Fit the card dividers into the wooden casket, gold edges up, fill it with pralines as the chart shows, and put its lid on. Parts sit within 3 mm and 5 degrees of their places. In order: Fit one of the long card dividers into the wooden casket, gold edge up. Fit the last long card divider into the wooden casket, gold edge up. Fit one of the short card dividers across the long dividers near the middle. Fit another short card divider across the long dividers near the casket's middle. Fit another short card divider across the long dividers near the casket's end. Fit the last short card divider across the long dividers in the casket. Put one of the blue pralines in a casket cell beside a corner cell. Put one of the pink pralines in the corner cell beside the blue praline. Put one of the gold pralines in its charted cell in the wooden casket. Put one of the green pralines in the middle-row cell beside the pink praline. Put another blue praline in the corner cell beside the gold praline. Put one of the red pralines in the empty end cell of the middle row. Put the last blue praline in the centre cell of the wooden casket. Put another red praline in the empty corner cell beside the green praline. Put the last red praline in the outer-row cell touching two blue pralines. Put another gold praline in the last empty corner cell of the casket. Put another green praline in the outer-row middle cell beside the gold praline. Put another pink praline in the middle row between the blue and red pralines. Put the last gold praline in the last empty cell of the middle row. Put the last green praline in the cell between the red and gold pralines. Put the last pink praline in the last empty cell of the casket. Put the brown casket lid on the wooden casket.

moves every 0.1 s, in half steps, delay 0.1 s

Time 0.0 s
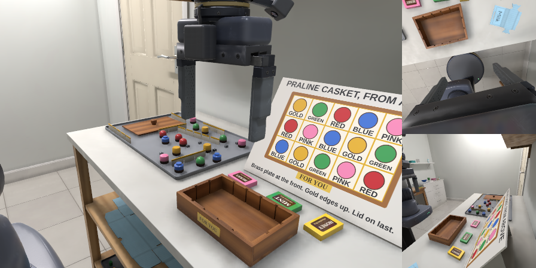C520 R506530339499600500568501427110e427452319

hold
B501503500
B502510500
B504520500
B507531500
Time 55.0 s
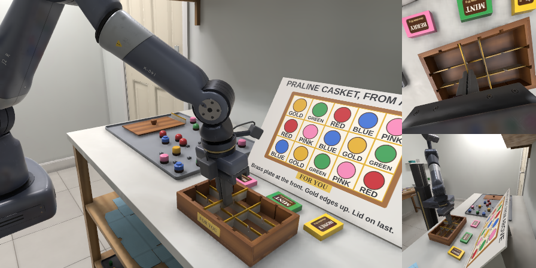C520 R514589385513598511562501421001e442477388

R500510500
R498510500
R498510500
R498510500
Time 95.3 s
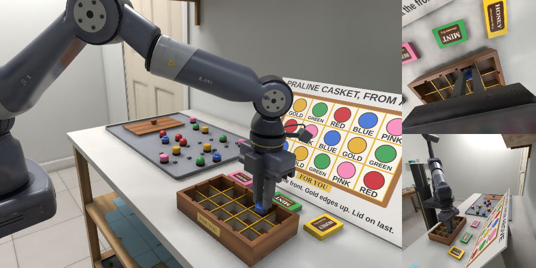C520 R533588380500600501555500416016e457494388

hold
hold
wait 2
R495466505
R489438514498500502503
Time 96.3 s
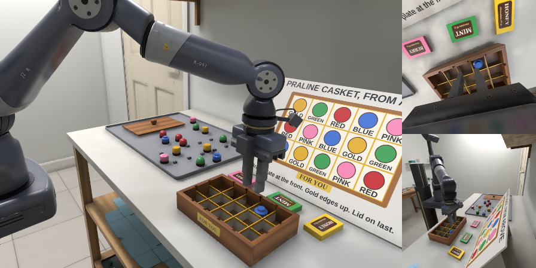C520 R527581388496600496557499418026e452487393

R433496584487488515500
R433496584487490515503
R433496584487490515500
R432496582487490517503
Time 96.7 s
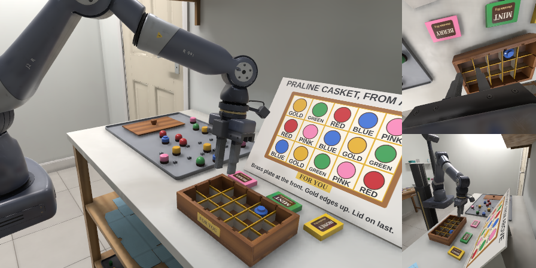C520 R513580406487598485564497423032e447482405

R432496582487490517500
R432496582487490515503
R432498582487490515500
R435496584487490517504
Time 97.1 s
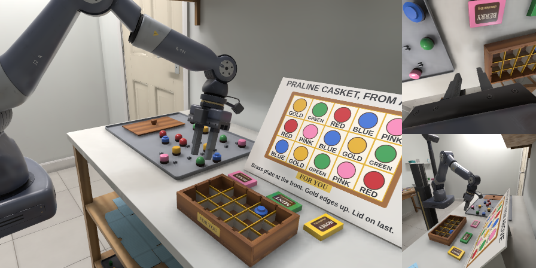C520 R498579424477594473570497429038e443480417

R434496582487490517500
R434496582487488515503
R434496582487488515500
R438498577487490517500
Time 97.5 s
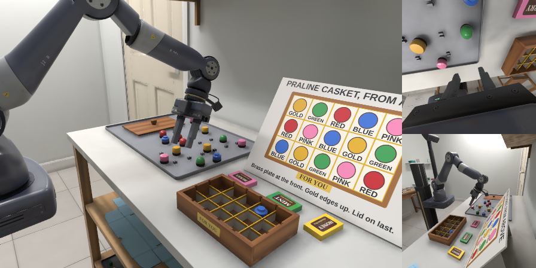C520 R484578442470587461576498436045e440482430

R451512552492494512500
R466526525495498505500
R483520507498500502500
hold
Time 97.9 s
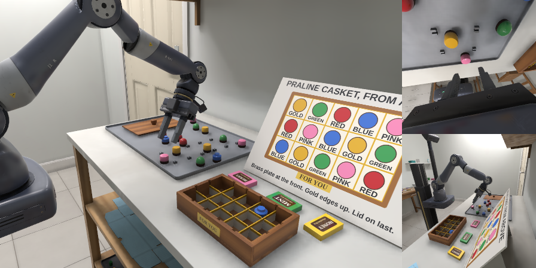C520 R473581455465581453580499440045e438487440

R499500496
hold
hold
hold
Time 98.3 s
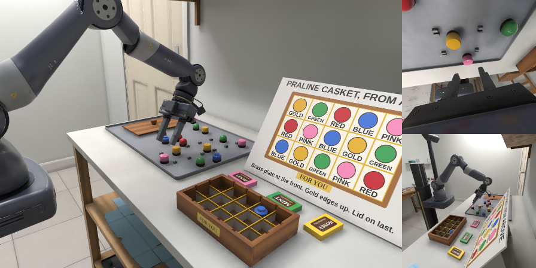C520 R473582455465581453580500440045e438487440

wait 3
R497516493500500500492
R493534485
R493536483
R493530487
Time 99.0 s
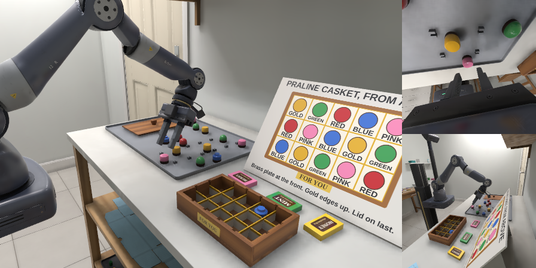C520 R472586453464581453580500440037e439488440

R494528489502498500500
R494524491
R497514494
hold
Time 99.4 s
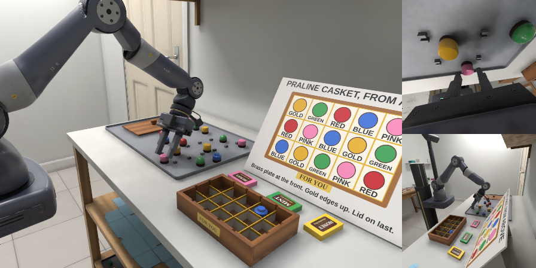C520 R471592451465581453580500440037e440490440

hold
R498498500500500500488
hold
hold
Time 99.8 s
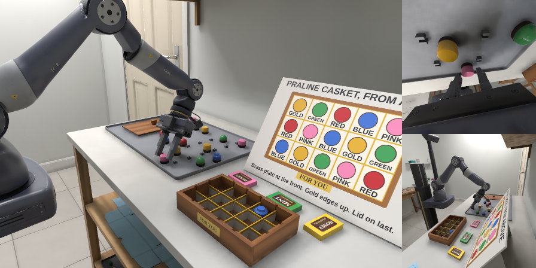C520 R471593451465581453580500440033e440490440

hold
hold
R500498498500500500497
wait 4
R499500496
hold
hold
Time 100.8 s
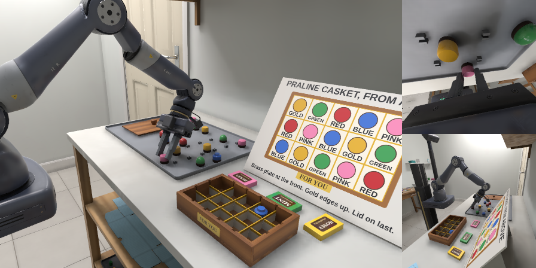C520 R471593451465581453580500440028e440490440

hold
R503468493
R509442486
R528444464500494498500
R547462440500488500500
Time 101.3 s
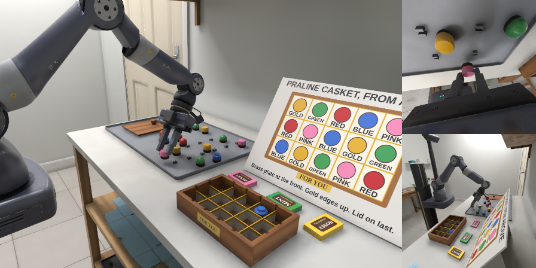C520 R472586450465581453580500440028e439487438

R560478423500486500500
R566488418500486500500
R566492418500484500500
R568494418498484500500
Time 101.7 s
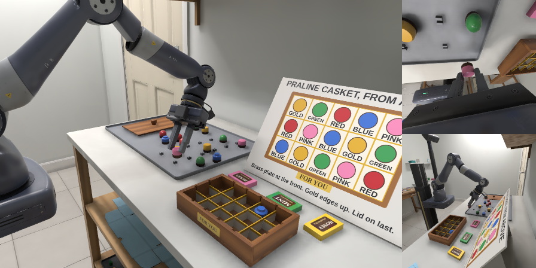C520 R484581435469581450586501448028e442485430

R566492418498484498500
R566492418500484498500
R566492420500484498500
R566494420498486500500
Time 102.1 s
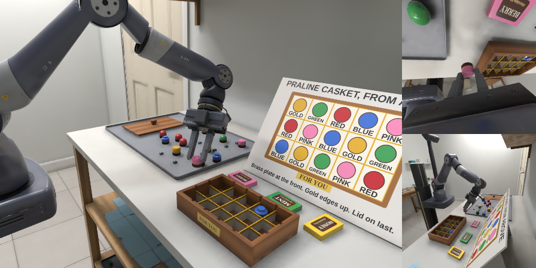C520 R499580417476581447591500459028e447486422

R566492420498486500500
R566492420500484498500
R564492420500484498500
R566492420500484498500
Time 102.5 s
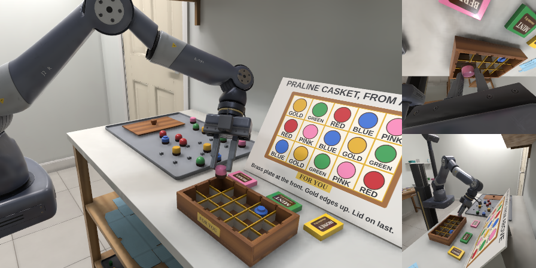C520 R514578400481581444595501469028e453490414

R564492420500484498500
R566492420500484498500
R566492420500484500500
R563496425498484500500
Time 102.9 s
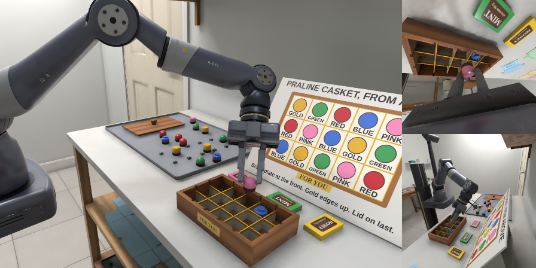C520 R529577383488581443598500480028e458496406

R545512446498490498500
R526526466500494498500
R509520486
hold
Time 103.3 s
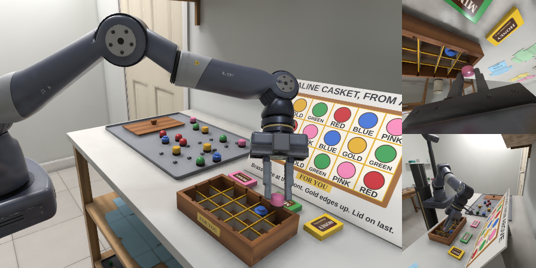C520 R539580370493581442599501488028e463505400

hold
hold
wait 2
R498496502
hold
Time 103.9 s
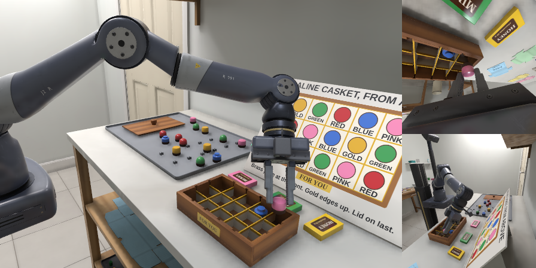C520 R539581370493581442599500489028e463505400

R498498500
hold
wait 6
R500510500
R500524500
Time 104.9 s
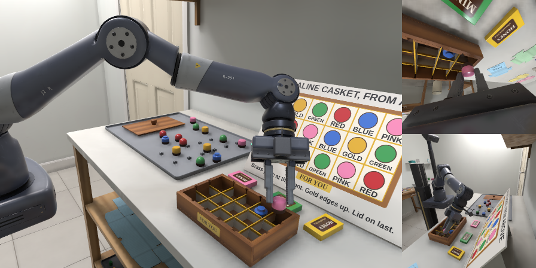C520 R539580370493581442599500489028e463505400

R500530498
R498526498500500500503
R498514500
hold
